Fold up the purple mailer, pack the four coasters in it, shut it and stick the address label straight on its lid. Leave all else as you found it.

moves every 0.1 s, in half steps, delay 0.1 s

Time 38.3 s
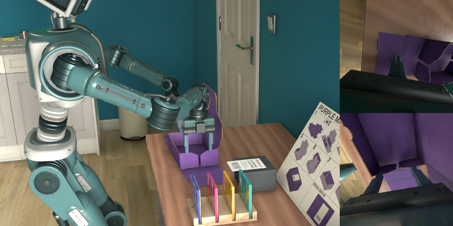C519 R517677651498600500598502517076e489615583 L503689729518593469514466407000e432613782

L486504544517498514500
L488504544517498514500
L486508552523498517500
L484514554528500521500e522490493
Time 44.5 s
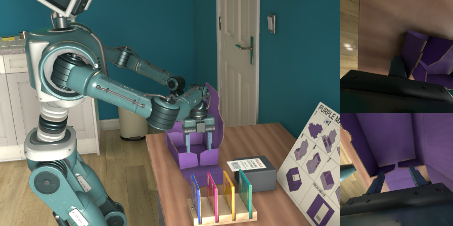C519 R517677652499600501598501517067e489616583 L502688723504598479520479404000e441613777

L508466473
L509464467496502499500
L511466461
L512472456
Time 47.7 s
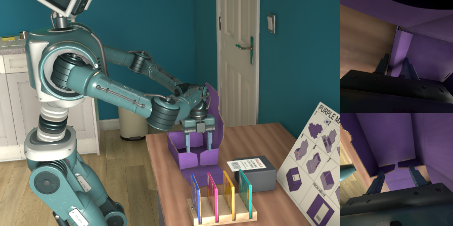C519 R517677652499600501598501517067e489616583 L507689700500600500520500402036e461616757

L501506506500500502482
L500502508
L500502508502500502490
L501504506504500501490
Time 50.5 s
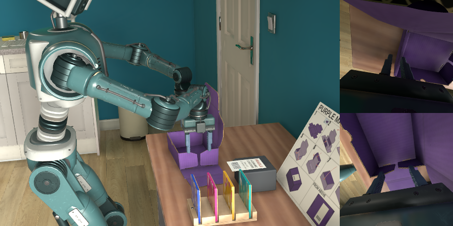C519 R517677652499600501598501517067e489616583 L506675706500600500519500402022e459609764

L500522500
L498526502
L498526502
L498526502
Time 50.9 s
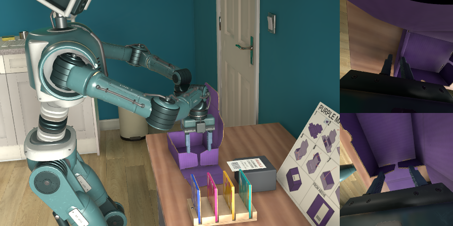C519 R517677652499600501598501517067e489616583 L506676705501600499519499402022e458610764

hold
hold
hold
hold
R497514497 L500506502
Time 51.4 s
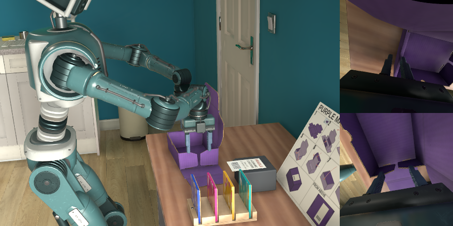C519 R517677652499600501598501517067e489616583 L506676705501600499519499402022e458610764

R498492498 L502488498
R498478498 L505484489
R499466496500500500471 L504490480
R494472482 L503518486
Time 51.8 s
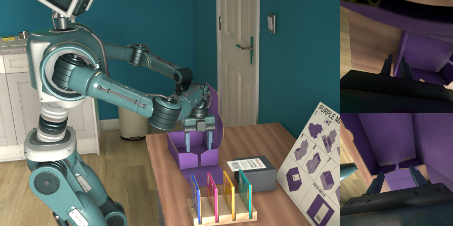C519 R517675652497600500598503517069e489615583 L506674705500600500519500402022e459609763

R492484470500502500460 L501544494
R496498462498516500460 L500556500
R501506461498530500460 L498554500500500500478e498518491
R502512464500536500460 L500538502e499508496
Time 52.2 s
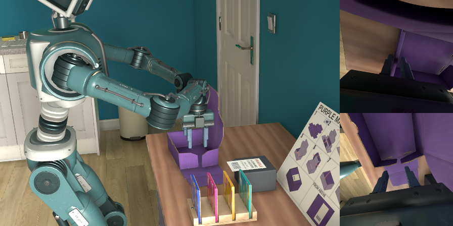C519 R516671646498600500599502513040e488613577 L506681703499600500519500402022e460612761

R504512464500538500500 L500518500
R504512464500538500500
R504512464500538500500 L500502500
R506512462500538500500 L498510500
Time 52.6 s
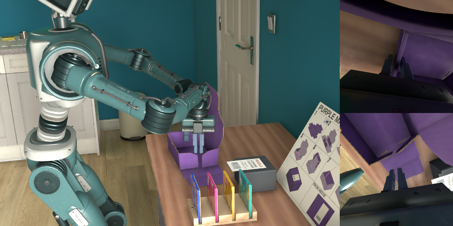C519 R517673639498600500599502486004e485614571 L506685703500600500519500402021e460614760

R506512464498538500500 L496518501
R504512464498538500500 L496520501
R506512464500538500500e485498474
R508514465500538500500e485498474
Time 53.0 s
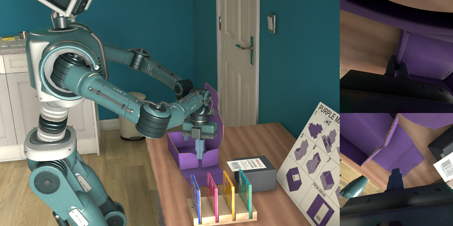C519 R517675631498600500591502459000e481615566 L506686703500600499519500402009e460614760

R509516467500538500500e486500478
R511518470498538500500
R511518470498538500500
R512522472500538500500
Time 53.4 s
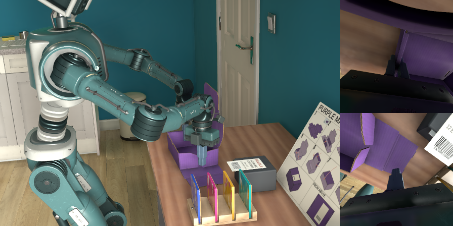C519 R519678623499600500576501435000e479615561 L506686703500600500519500402009e460614760

R514524474500538500500
R515526477498538500500
R515528477498538500500
R517528477500538498500
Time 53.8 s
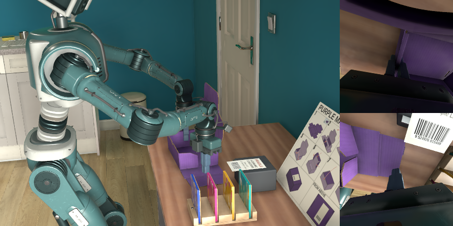C519 R521682618499600501558501418000e476617559 L506686703500600500519500402009e460614760

R517528477500538498500
R517526479500538500500
R517526481500536500500
R509532488498522500500
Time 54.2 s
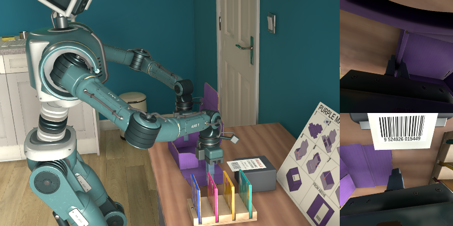C519 R525688613500600501529501404000e475619559 L506686703500600500519500402009e460614760

R502534498
R500526510
R498514516500500500500
R497506522
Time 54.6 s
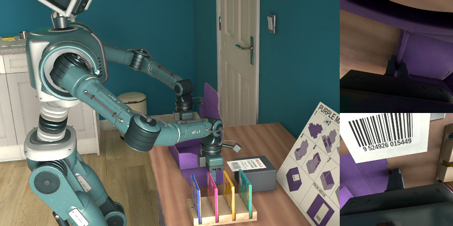C519 R526694612500600500519500402000e474622560 L506686703500600500519500402009e460614760

R495506530
L496520501500500500500
R497506514
hold
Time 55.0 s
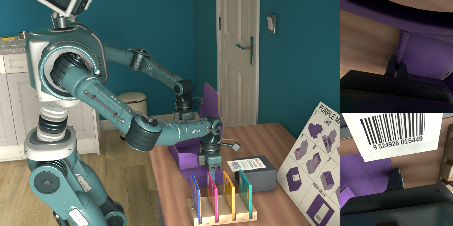C519 R525694614500600499519499402000e475622562 L506686703500600500519500402009e460614760

hold
R496500507
R497494505
R497484505 L496520501
R499478506
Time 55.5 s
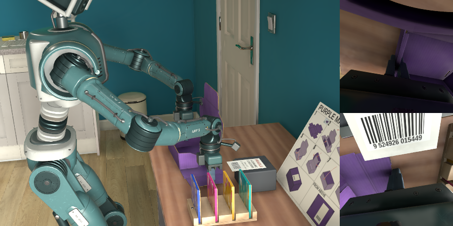C519 R525693614500600499519499402000e475622561 L506686703500600500519500402009e460614760

R498474508502500500500
R498472508
R497468512e507484495
R497468514
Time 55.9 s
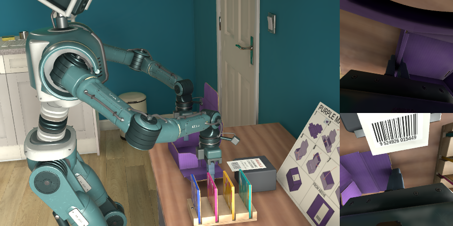C519 R525688614501600499519499402000e475620560 L506686703500600500519500402009e460614760

R498468520
R497468524
R495472530
R495478534504500501500
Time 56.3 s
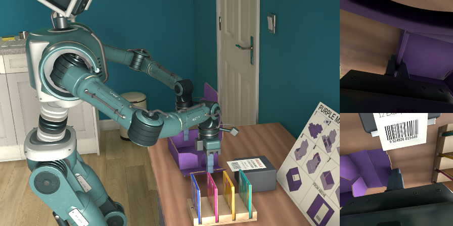C519 R524682617500600499519499402000e477618560 L506686703500600500519500402009e460614760

R493490541512498503500
R492502543520498504500
R493510541523500505500
R494516538525500506500
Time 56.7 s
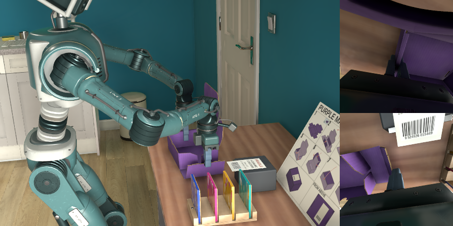C519 R523679625499600508519508402000e478618562 L506686703500600500519500402009e460614760

R495518534521500505500
R496520528516500504500
R496532518510500502500
R498544508
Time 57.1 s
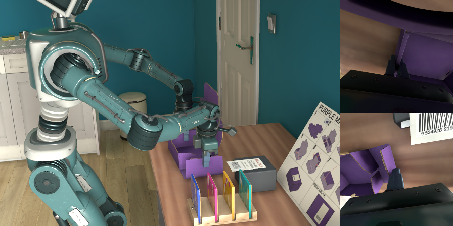C519 R522683631496598521518522404000e476622562 L506686703500600500519500402009e460614760

R499552504
R499550504
R499532506
R498512510
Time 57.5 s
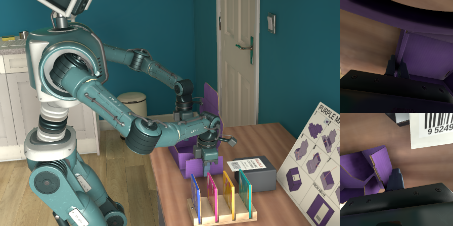C519 R522691631496597522518523404000e475625564 L506686703500600500519500402009e460614760

R500494510
R500484510
R499474512
R499470514
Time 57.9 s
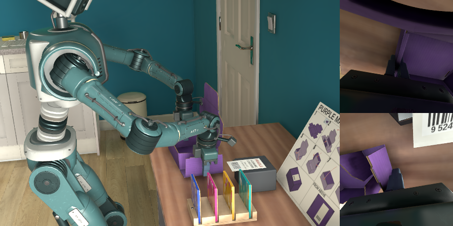C519 R522690631496598522518522404000e475625564 L506686703500600500519500402009e460614760

R498468518e510484500
R496466526
R495464532
R493464539
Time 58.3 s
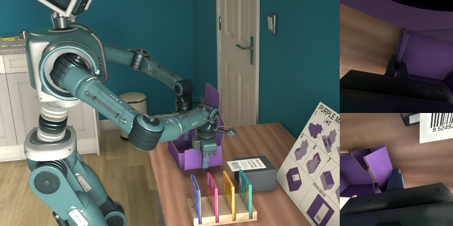C519 R521683634496598521518522404000e476622564 L506686703500600500519500402009e460614760

R492470543
R491476547
R492486545
R493490541
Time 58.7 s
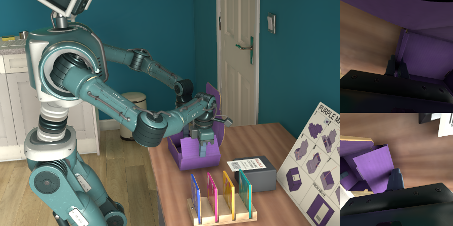C519 R520677641496597522518523404000e479621567 L506686703500600500520500402009e460614760

R495488530498500500500
R497484522494498499510
R498482516490500498500
R498484516488500497520
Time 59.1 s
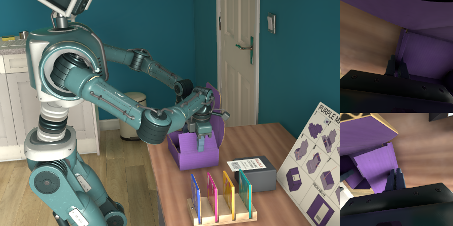C519 R518673648496598520519520404008e482621572 L506686703500600500520500402009e460614760

R499492514486500497500
R501498515486500497521
R501500513488500497500
R499502514490500498523
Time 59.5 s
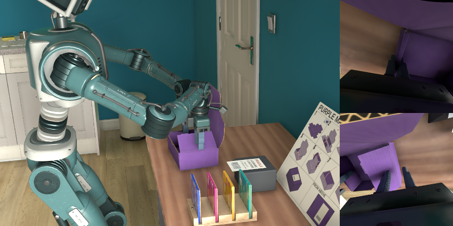C519 R518672651498599510519510402037e485620578 L506686703500600500519500402009e460614760

R499504514488500497500
R499504512488500497520
R500506510490500498500
R501512504494500501506
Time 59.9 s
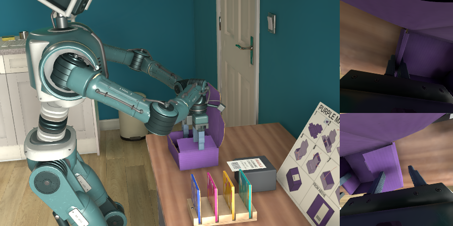C519 R517672653500600502519502402068e487619583 L506686703500600500519500402009e460614760

R499520504
R500528500
R500532500
R500532498498500500496
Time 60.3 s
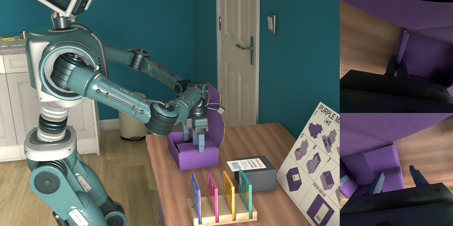C519 R517676654500600501519501402070e487620585 L506686703500600500519500402009e460614760

R502532498
R502532498500500500492
R502530498
R502530500500500500492
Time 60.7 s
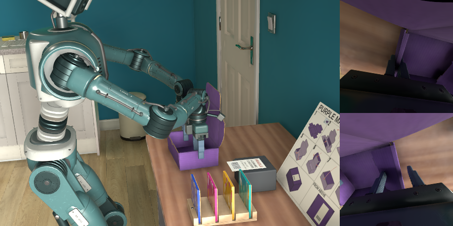C519 R517682654500600501519500402058e486623585 L506686703500600500519500402009e460614760

R499534504
R499536506498500502490
R501534504e500506510
R502528498500500500487
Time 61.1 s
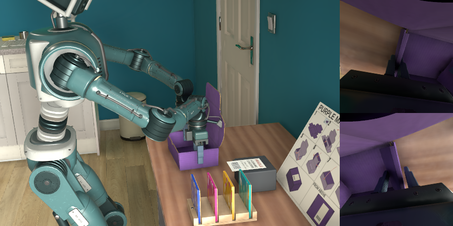C519 R517688655500600500519500402040e485625587 L506686703500600500519500402009e460614760

R503516495
R504504493500500500482
R504500491
R505500489496500499490
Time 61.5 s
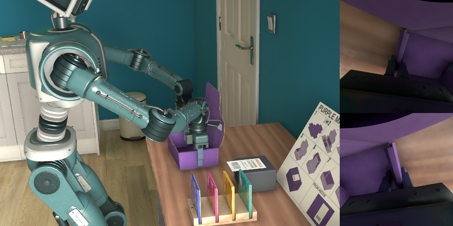C519 R517691654500600501519501402026e484626587 L506686703500600500519500402009e460614760

R503500495496500499491
R504502493496500501492
R502512492498500502492
R500522498498500500496
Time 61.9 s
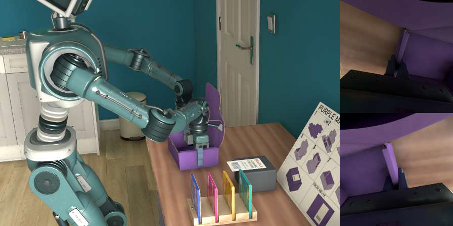C519 R518690652500600500519500402009e484626586 L506686703500600500520500402009e460614760

R498530498
R497536497
R497538497500502502497
R497536497500502502504
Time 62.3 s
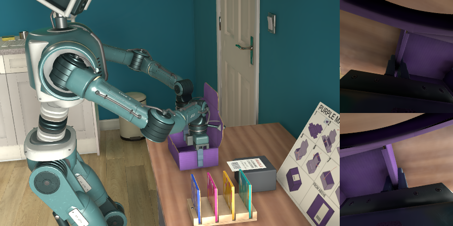C519 R518691652501600500519500402010e484626586 L506686703500600500520500402009e460614760

hold
R497534497499500504500
hold
hold
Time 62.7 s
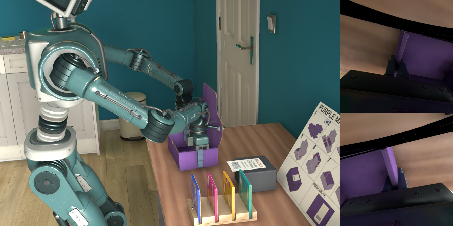C519 R518692652501600500519500402009e484626586 L506686703500600500520500402009e460614760

hold
R497504497499500504513
R498476498
R500440500
R502414502
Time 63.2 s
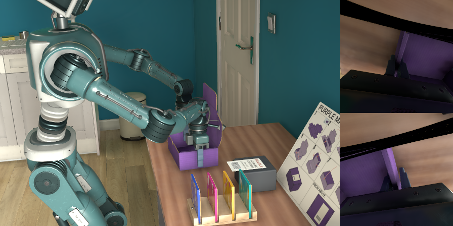C519 R517689652500600500519500402022e484626585 L506686703500600500519500402009e460614760

R502416498e515462487
R503432495
R505462489
R504492484
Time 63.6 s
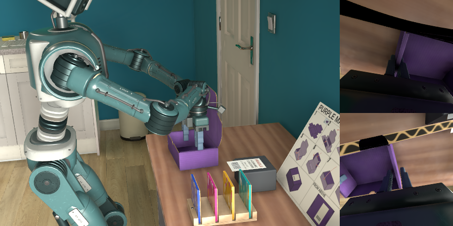C519 R518672651500600500520500402022e487619583 L506686703500600500519500402009e460614760

R505516487
R503528497
R500528500
R498522500
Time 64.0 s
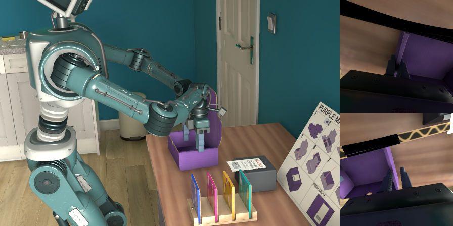C519 R518675649500600500519500402022e486619581 L506686703500600500519500402009e460614760

R498522500
R498528500
hold
hold
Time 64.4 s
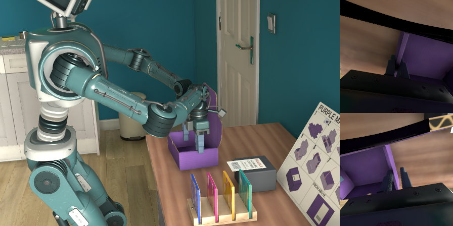C519 R518676649500600501519501402022e486620581 L506686703500600500519500402009e460614760

hold
R500502498 L498508500500500500515
R500478490498496502508 L500494498
R496450456498474500500 L500470498
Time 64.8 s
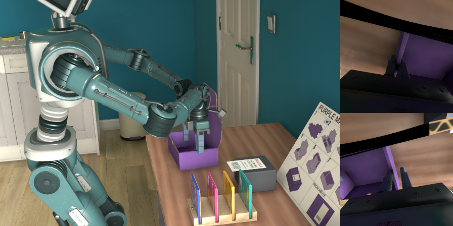C519 R518676649499600500520501402023e486620581 L506686703500600500519500402009e460614760

R488432415500448500500 L500442500500502500517
R481444385500434500500 L497424503498506498500
R479464372500432500500e454450387 L495422511499512496500
R478476368500432500500e439456390 L494432519495526493500
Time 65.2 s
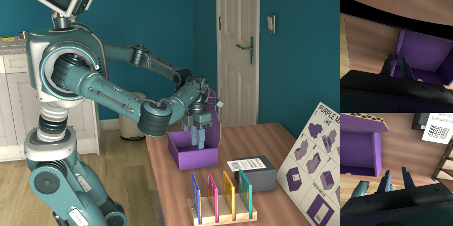C519 R515664630500600500554500416030e483613566 L506673703501600499516499401026e460610762

R479482366500432502500e429458398 L496442526492542488500
R478486368500432502500 L495450530489550483500
R480486368500430500500 L495454530489550483500
R485488367500430500500 L497454530489550483500
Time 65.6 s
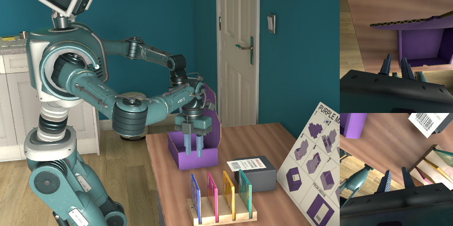C519 R511660602500600501588500452030e468604544 L505661709510599492486493401026e454603771

R489494366500432500500 L497454530491552484500
R501504367500432500500 L497454530491552484500
R509510377498436500500 L498454528489550483500e459476530
R507510422498458500500 L507458524489550483500
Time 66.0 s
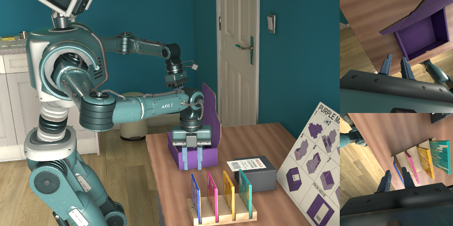C519 R509659574500600501600500499030e450595531 L504651715516597480450491414026e444599780

L514462522489552483500
L522466519491552484500
R502500502 L531470515491552484500
L541474511489550483500
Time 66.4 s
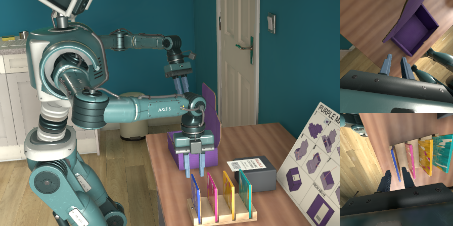C519 R510660568500600500599500512030e446593530 L508643720518593467421493439026e438596784

L545480508489550483500
L550482507492552482500
L548482505491548484500
L530488503494530488500
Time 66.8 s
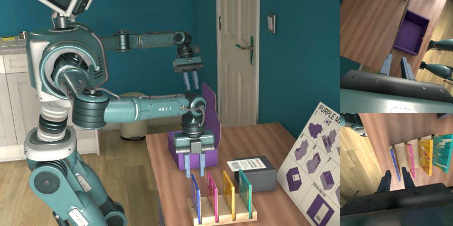C519 R510660568500600500599500511030e446593530 L516638721515588456405499468026e442597781

L510496500497512495500
hold
hold
R500526500500498500500
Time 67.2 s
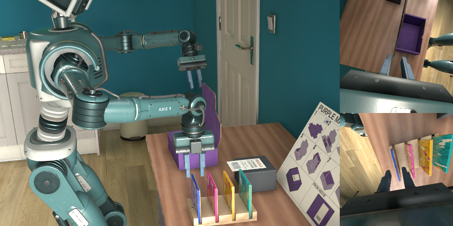C519 R510660568500600500599500511030e446593530 L520637721512586451402503481026e445598779

R498548502500496500500
R498556502
R500548500500500500492
R500534500500500500500
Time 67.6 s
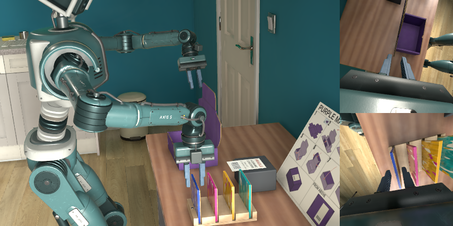C519 R510669568500600500599500513030e447595530 L520637721512586451402503481026e445598779

R500520500500500500471
R500508500
hold
hold
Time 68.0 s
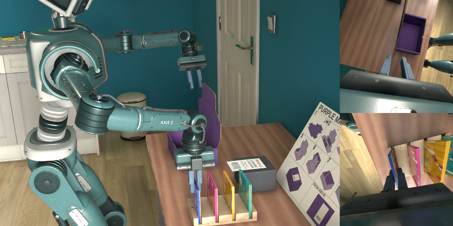C519 R510672568500600500599500513009e448597531 L520637721512586451402503481026e445598779

R498498500
R498488500
R498468500
R500424502
R497392512
